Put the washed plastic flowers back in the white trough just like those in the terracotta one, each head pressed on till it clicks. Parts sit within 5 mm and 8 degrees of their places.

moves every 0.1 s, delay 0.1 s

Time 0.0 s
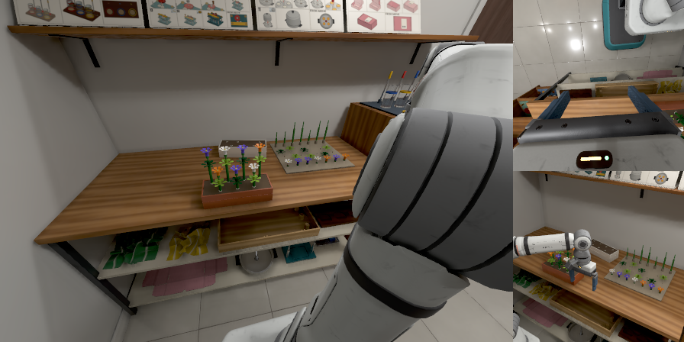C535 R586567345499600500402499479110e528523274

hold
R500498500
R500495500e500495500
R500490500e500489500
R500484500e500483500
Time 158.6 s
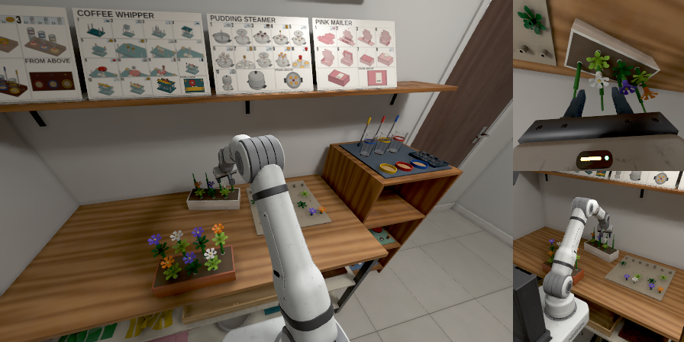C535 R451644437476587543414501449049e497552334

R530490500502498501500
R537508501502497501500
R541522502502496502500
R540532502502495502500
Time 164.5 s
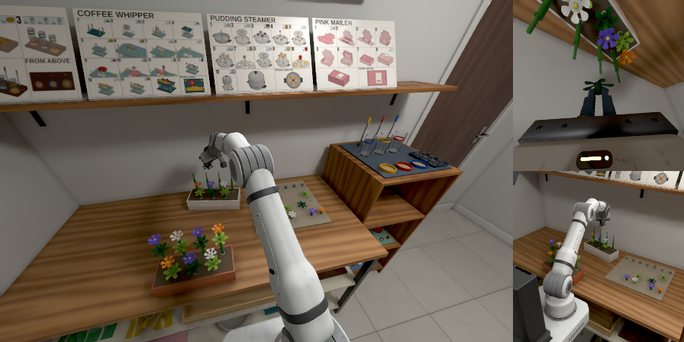C535 R425629448455579541434501425012e490563342

R454512504
R466517502501499500500
R482515501
R493511501
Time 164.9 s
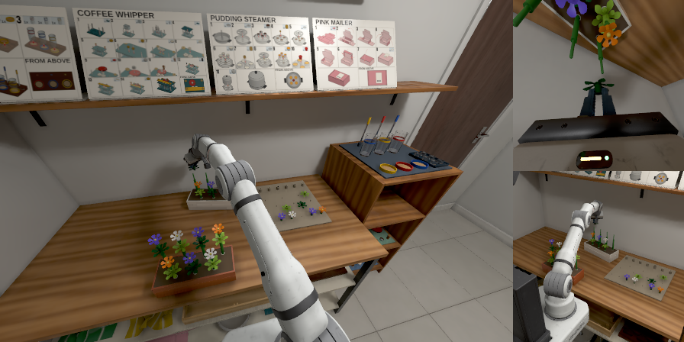C535 R406633450454580540436501423012e479578346

R499506500
R500504500
hold
hold
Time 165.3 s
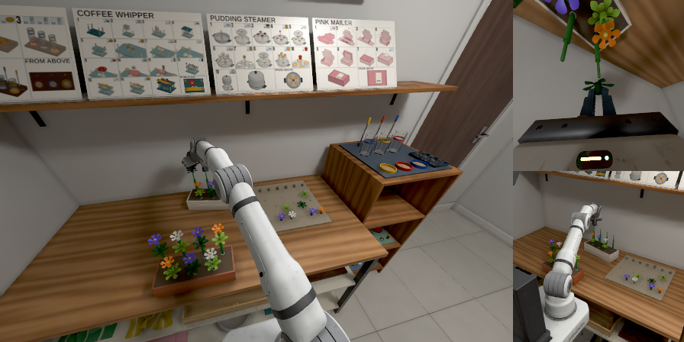C535 R404637450454579540436501423012e478580347

R501500500
hold
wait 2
R500500499
R500501498
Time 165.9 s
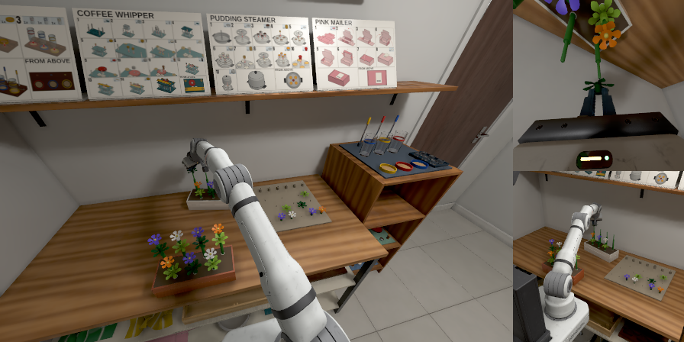C535 R404637450454579540436501423012e478580347

R500503497499499501500
R500504497
R501505498
R500504499
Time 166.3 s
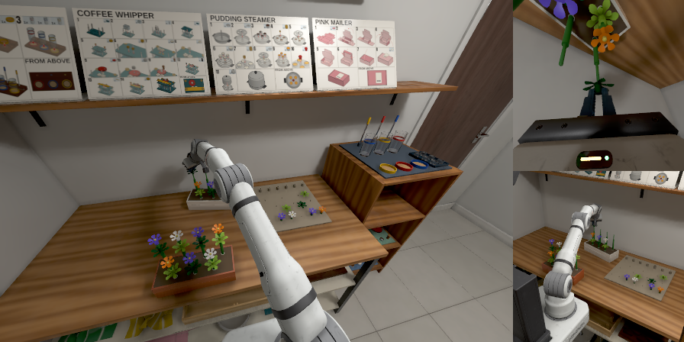C535 R404638449453579539437500423012e478580347

R500504499
R500504500
R500500500
hold
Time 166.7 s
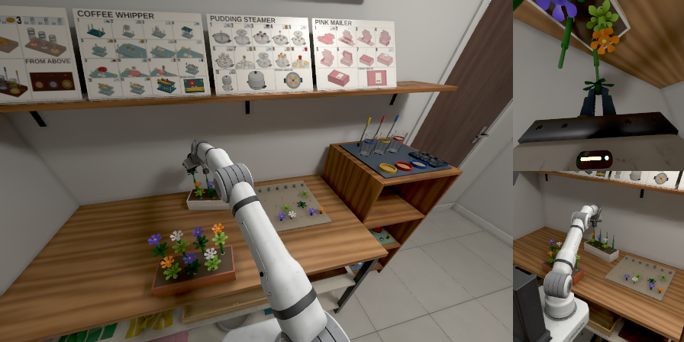C535 R404639449453579539437500423012e478579347

hold
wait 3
R500498500
R500496500
R500495500
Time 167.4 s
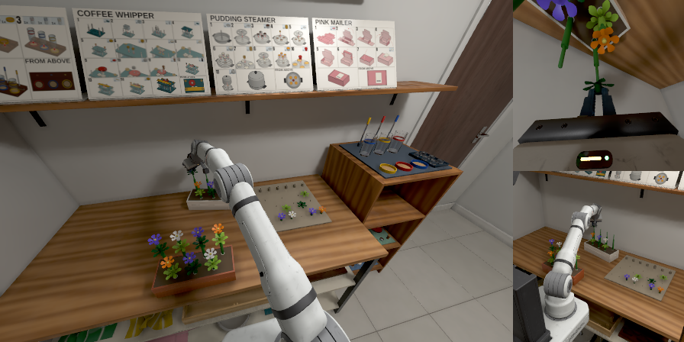C535 R404639449453579539437500423012e478579347

R500495500
hold
hold
R500499499
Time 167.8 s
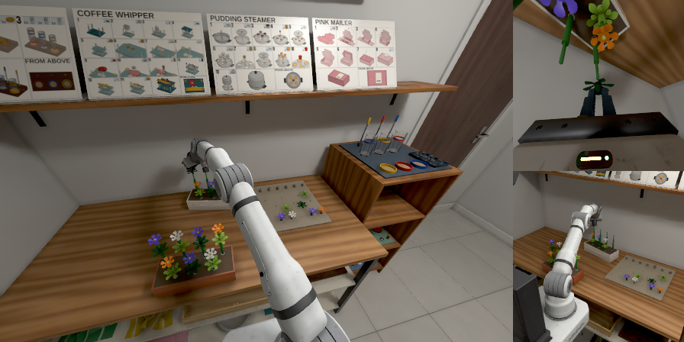C535 R404637449453579539437500423012e478579347

hold
hold
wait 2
R500501500
R500503500
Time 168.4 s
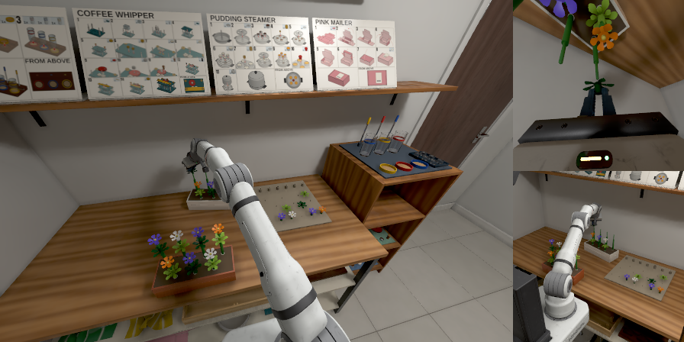C535 R404637449453579539437500423012e478579346

R500504500
R500504500
R500504500
R500504500
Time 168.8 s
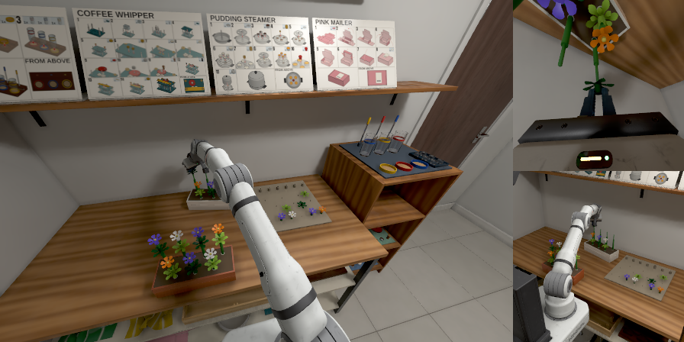C535 R404638449453579539437500423012e478579347

R500504500
R500500500
hold
hold
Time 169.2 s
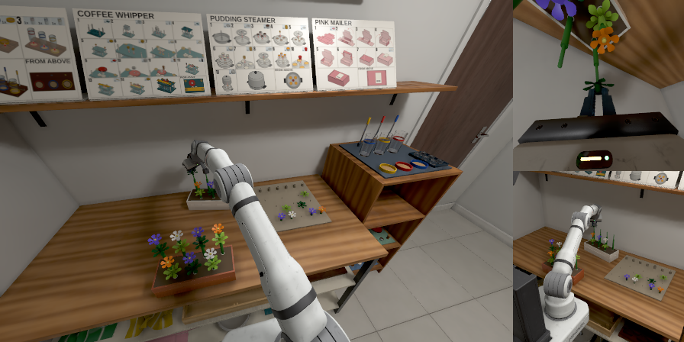C535 R404639449453579539437500423012e478580347

hold
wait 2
R500498500
R500496500
R500495500
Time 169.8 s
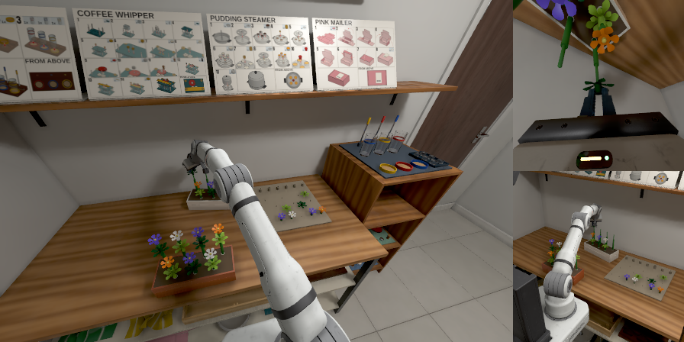C535 R404639449453579539437500423012e478580347

R500495499
hold
R500498500
hold
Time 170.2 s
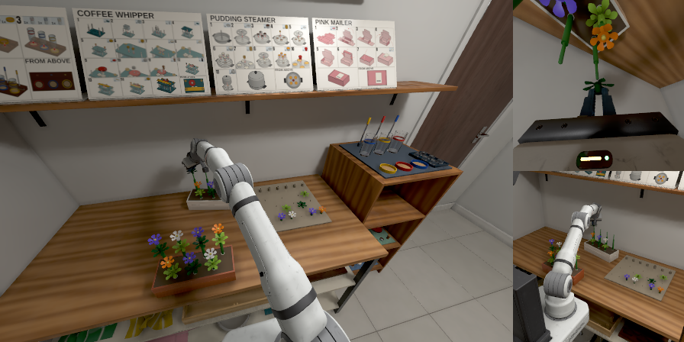C535 R404637449453579539437500423012e478579347

hold
hold
hold
R500502500
R500503500
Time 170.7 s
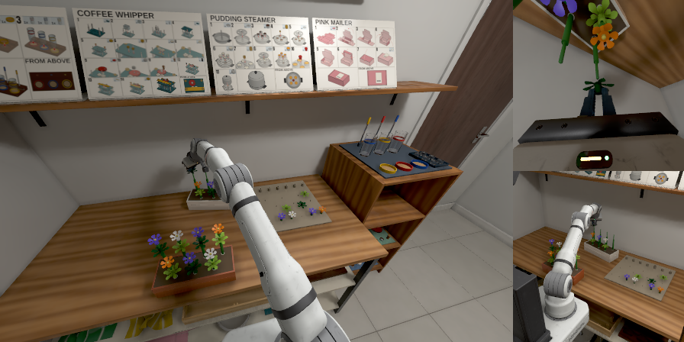C535 R404637449453579539437500423012e478579347

R500504500
R500504500
R500504500
R500504500
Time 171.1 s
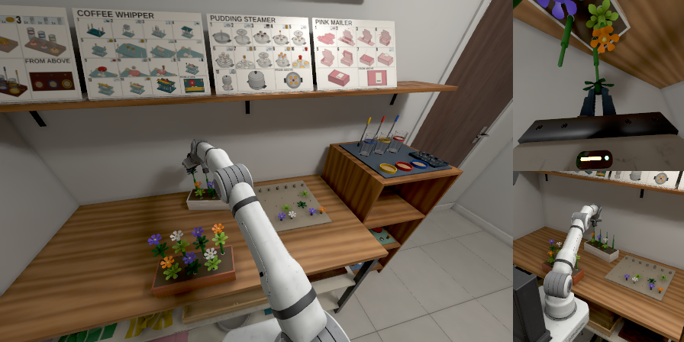C535 R404639450453579539437500423012e478580347

R500504499
R500500500
hold
hold
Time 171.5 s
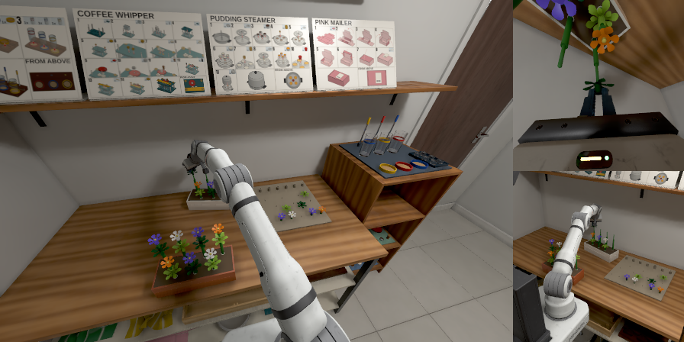C535 R404639449453579539437500423012e478580347

hold
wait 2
R500498500
R500496500
R500495500
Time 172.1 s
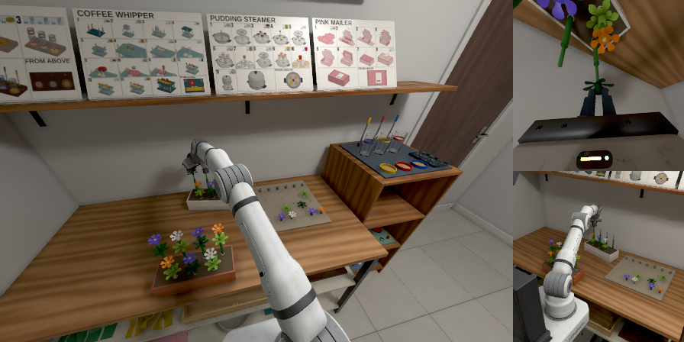C535 R404638450453579539437500423012e478580347

R500495499
hold
hold
hold
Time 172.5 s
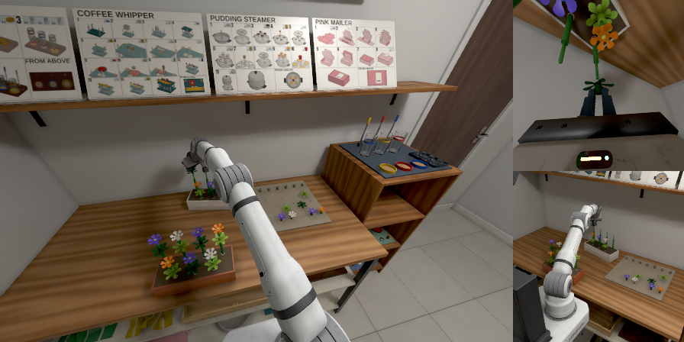C535 R404637449453579539437500423012e478579347

R500499500
hold
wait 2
R501501500
R501502500
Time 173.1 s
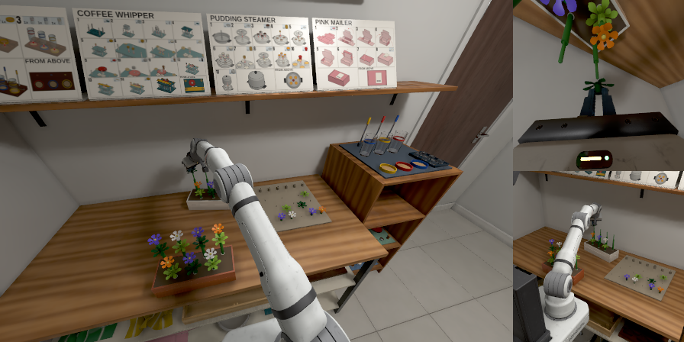C535 R404637449453579539437500423012e478580347

R501503500499501500500
R500503500
R500504500500500500500
R500504500
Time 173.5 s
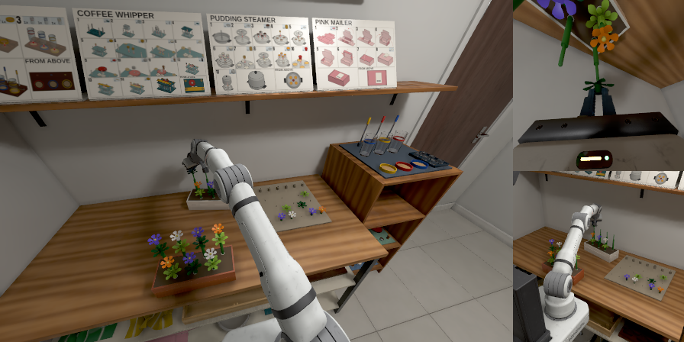C535 R404638450453580538436499423012e478580347

R500504499
R500504499
R500500500
hold
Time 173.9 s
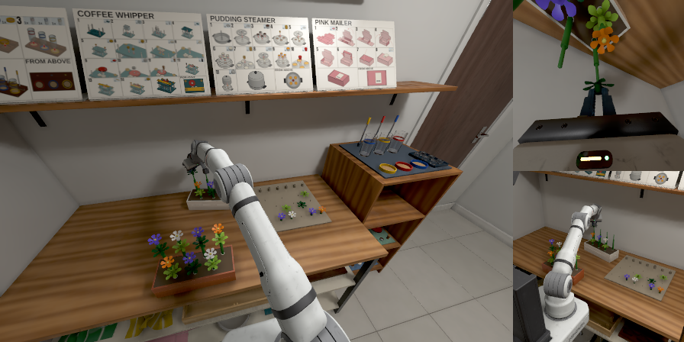C535 R404639450453579539436500423012e478580347

hold
hold
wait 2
R500498500
R500496500
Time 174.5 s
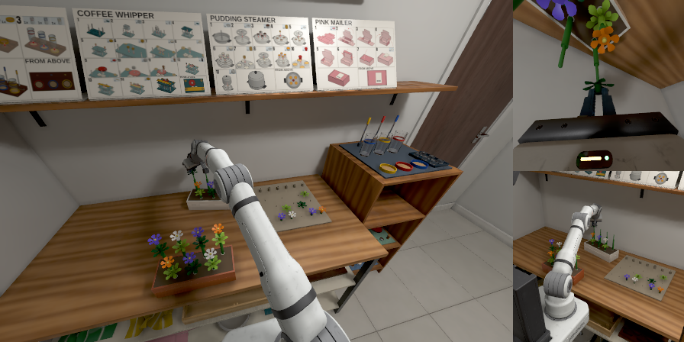C535 R404639450453579539436500423012e478580347

R500495500
R500496499
R500497499
R500498500
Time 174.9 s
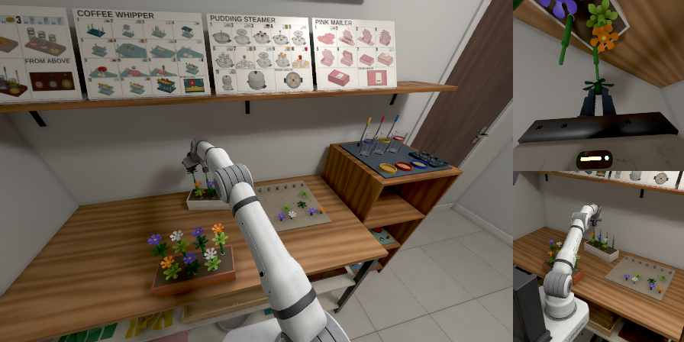C535 R404637449453579539436500423012e478580347

hold
hold
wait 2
R501500499
R502502498
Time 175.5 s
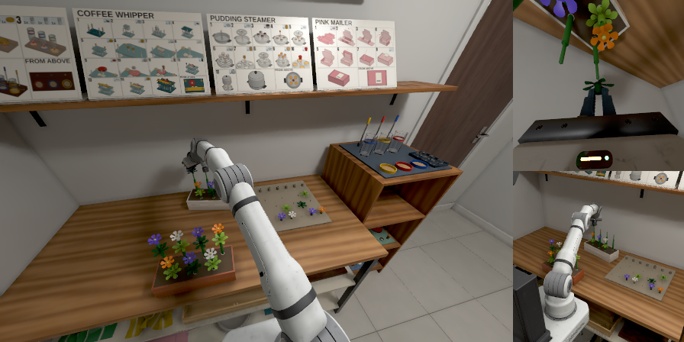C535 R404637450453579539436500423012e478580347

R502504498
R501505499
R500504499
R500504499
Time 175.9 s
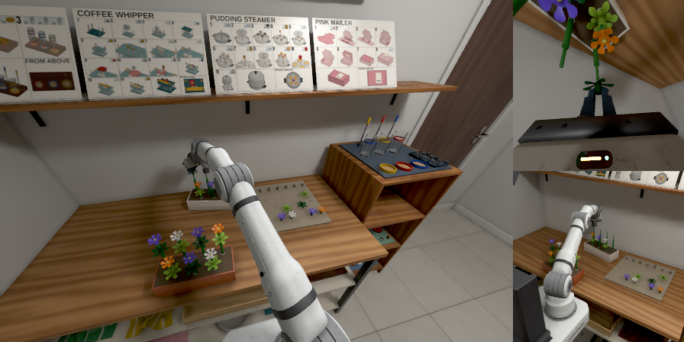C535 R404638449453579539436500423012e478579347

hold
R500501500
hold
hold
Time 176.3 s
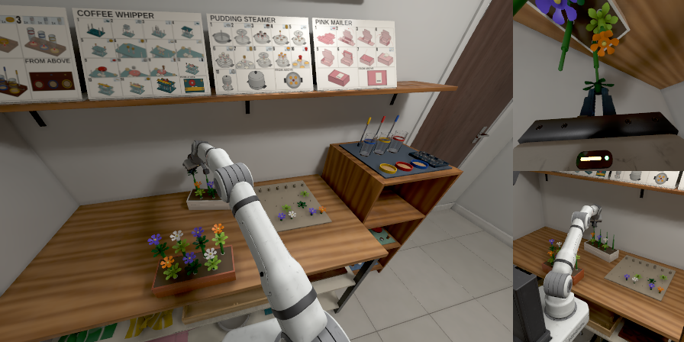C535 R404640449453579539436500423012e478579347

R500503500
R500507501
R500513502
R500516502
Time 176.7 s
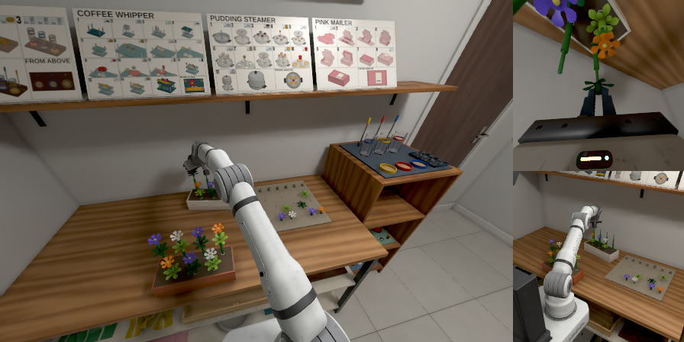C535 R404642449453579539436500423012e478580347

R500517502
R500516502
R500512502
R500508501500499500514
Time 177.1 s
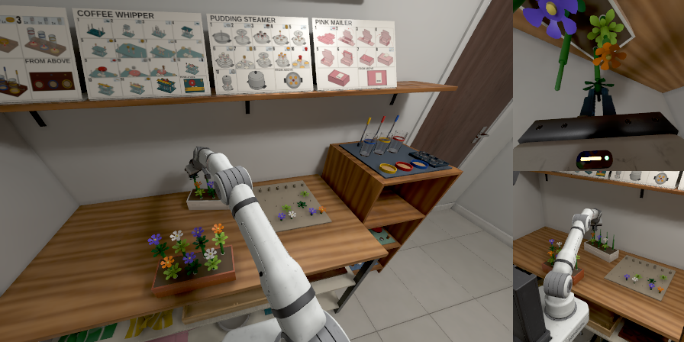C535 R404649450453579539436500423012e478583348

hold
hold
hold
hold
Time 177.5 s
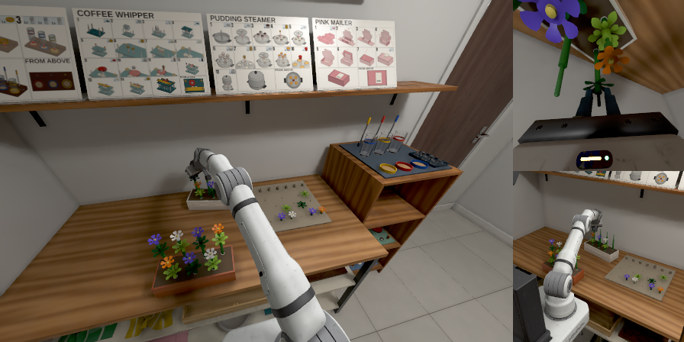C535 R404650450453579538437500422026e478584349

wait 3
R502493498
R505484495
R512469491
R518460486
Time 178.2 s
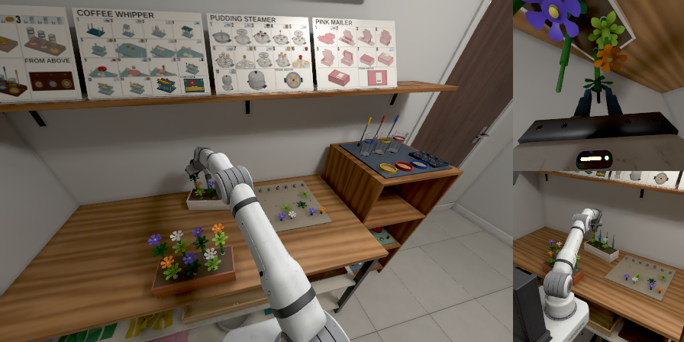C535 R405647449453579538437500422026e478581348

R525456481500500499500
R530459476
R537469472499499499500
R543481469
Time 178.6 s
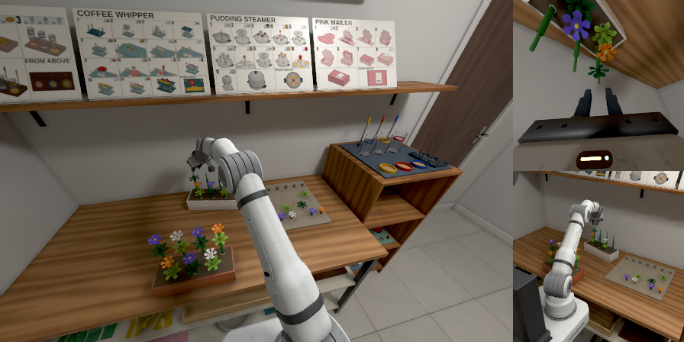C535 R413632443453579539437500423026e486563340

R546497469498499498500
R548509470
R549517473498499498500
R551519477
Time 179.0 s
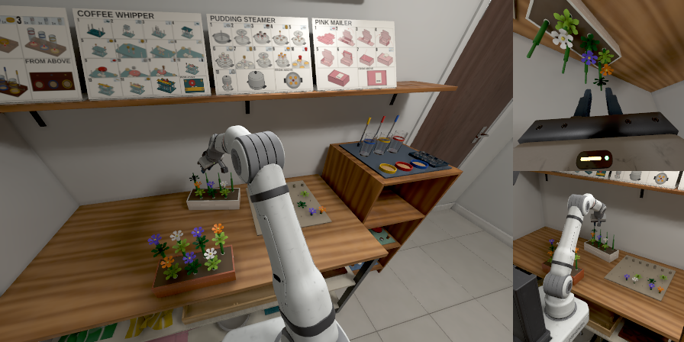C535 R433627430454581537438500422026e497547329

R551521482498499498500
R552522485
R552523489498499498500
R553523491499499498500
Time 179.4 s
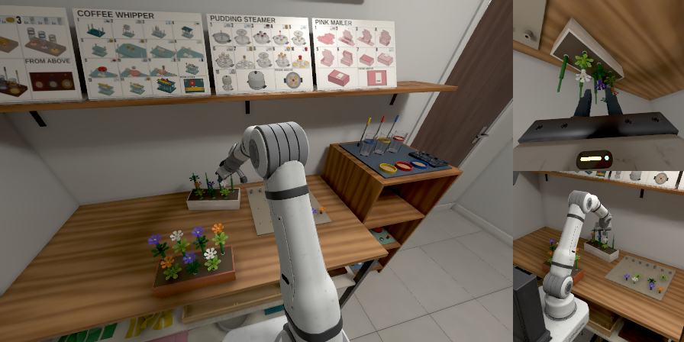C535 R455636421455582535438500421026e506541324

R553524494499499498500
R553525497498499498500
R553525499498499498500
R553525501499499498500
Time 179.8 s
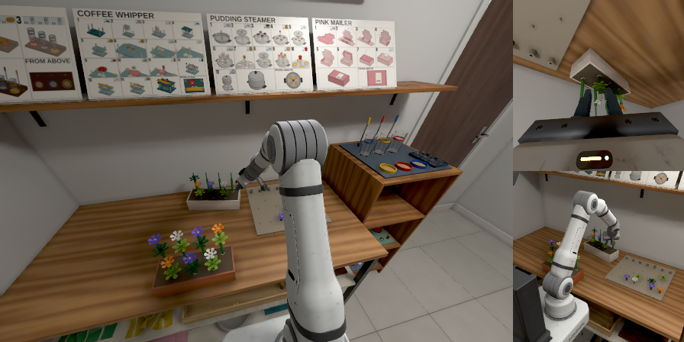C535 R477645419456584533440500420026e515541326

R552525502499499498500
R552525504499499498500
R552526505
R552526507499500499500
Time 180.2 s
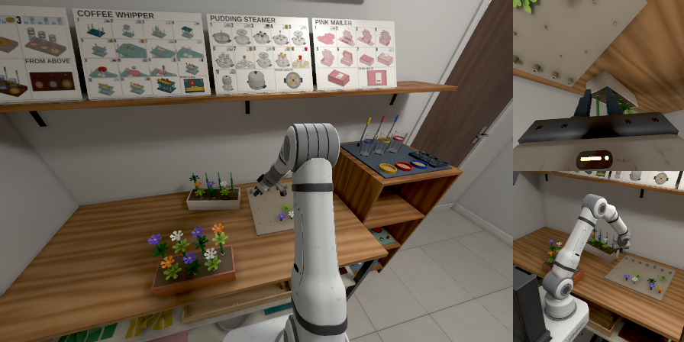C535 R498656419458585531441500419026e524544331

R552526507499499498500
R551526508499499498500
R550527508
R548529508499500499500
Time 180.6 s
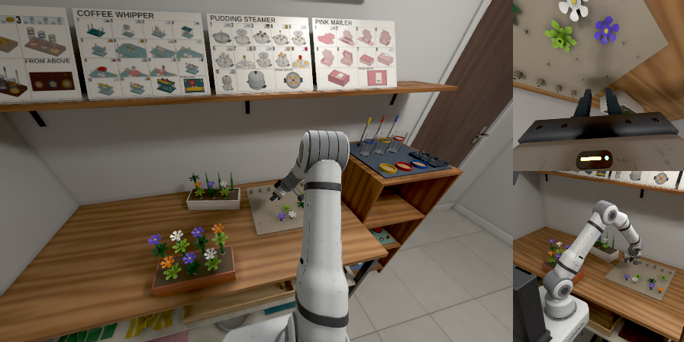C535 R520667422459586529442500418026e534551339

R542529508
R533526507
R519520505
R507513503
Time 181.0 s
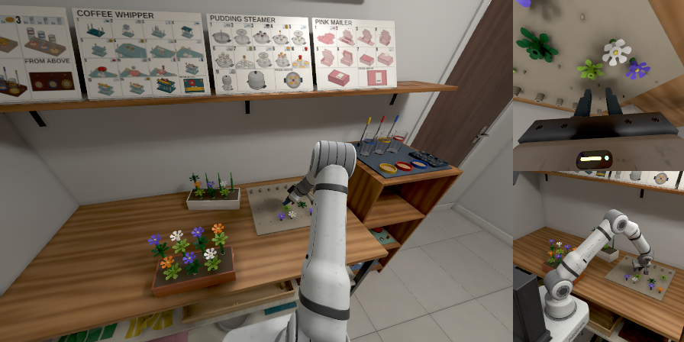C535 R537679425459587528442499418026e544561346

R501507502
R500504501
hold
hold
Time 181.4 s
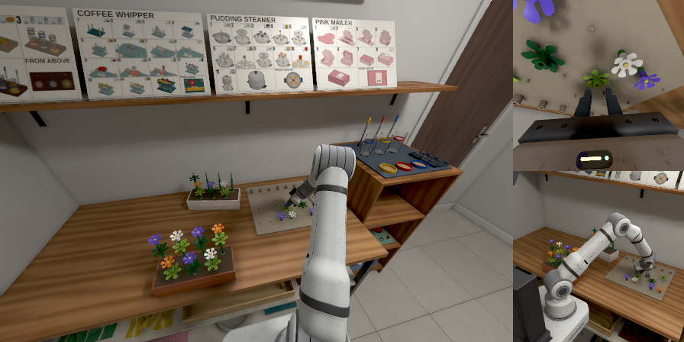C535 R540683426459587529442500418026e546564348

hold
hold
R498503501
R497506503
R497510503
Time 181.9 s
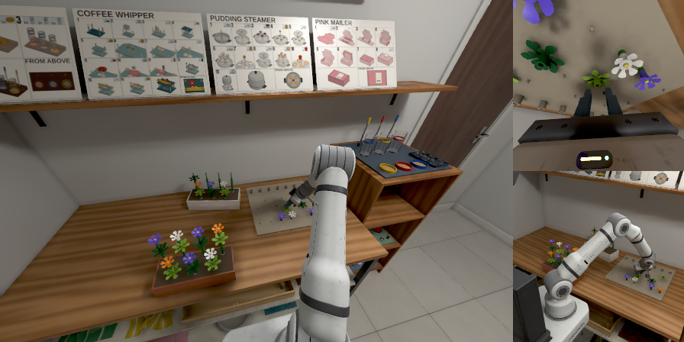C535 R539683427459587529442500418026e546565348

R498512503
R498511501
R499507500
R500504499
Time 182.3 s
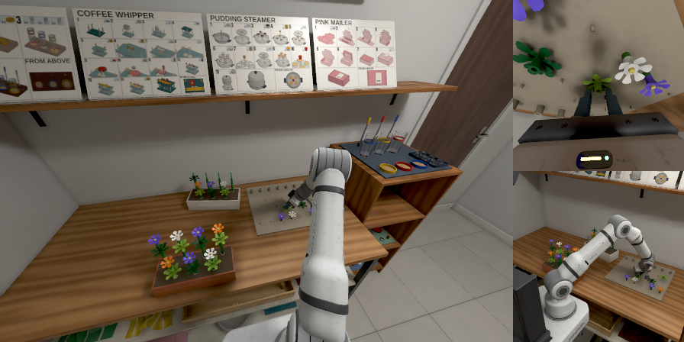C535 R538688428459587529442500418026e546568350

hold
R500500500
R500499500500500499474
hold
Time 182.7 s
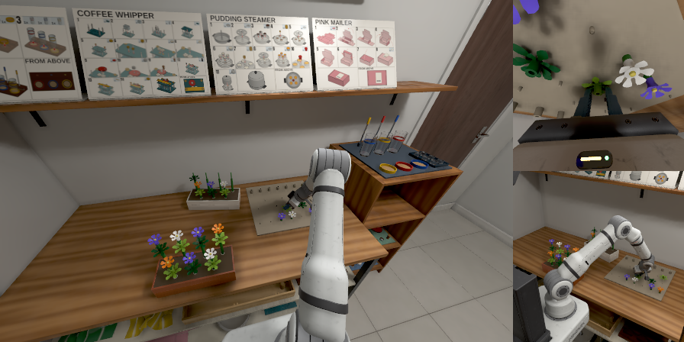C535 R538689428459587529442500418026e546568351

R500500500
hold
hold
hold
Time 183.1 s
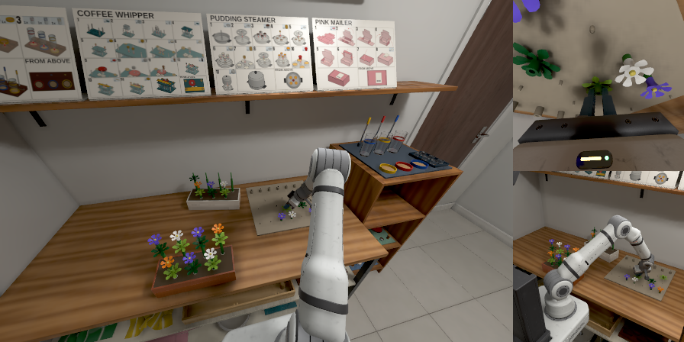C535 R538689428460587529442500418012e545568351

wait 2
R500493500
R499483499
R493468498
R485458496500501500500
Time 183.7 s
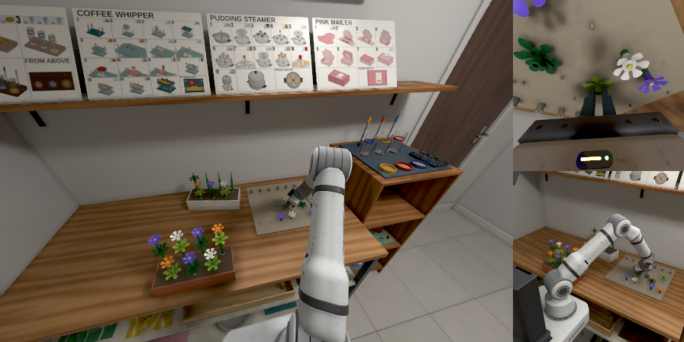C535 R538684427460587529442500418012e545566349

R472459494500503500500
R459467492500504500500
R451473494500505500500
R448475498500506501500
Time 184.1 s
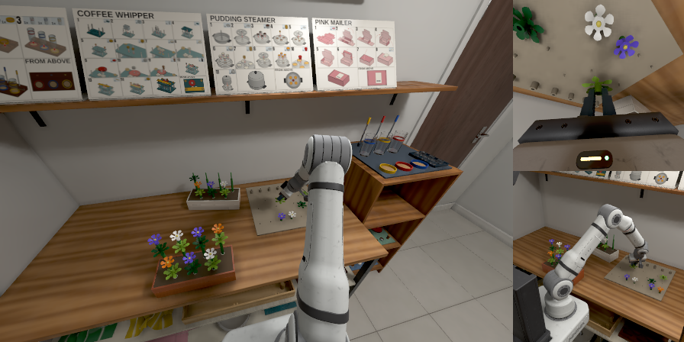C535 R525669425462587531438501421012e537555341

R448477503500506501500
R448477506500506500500
R448477509500507500500
R449477511500507500500
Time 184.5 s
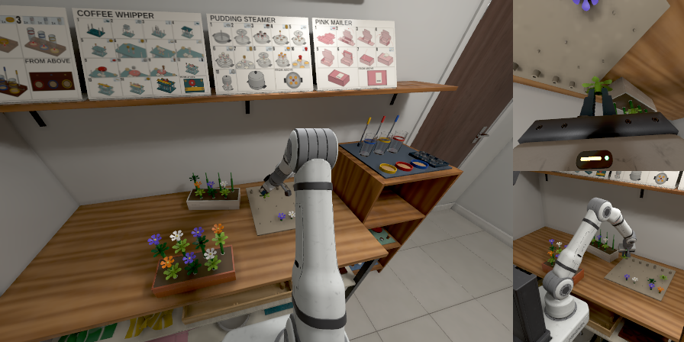C535 R503659427465587534431501427012e525548336

R449478512500507500500
R449478513500507500500
R449478513500508501500
R449478514501508501500
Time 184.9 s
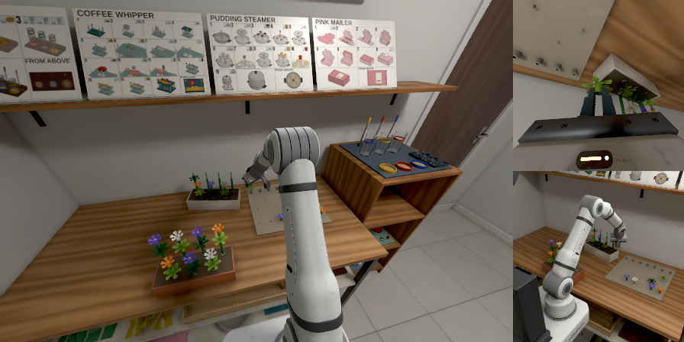C535 R484651431468587537425501434012e514547333

R449478515501507500500
R449478515500507500500
R450478516500507500500
R450478516500507501500
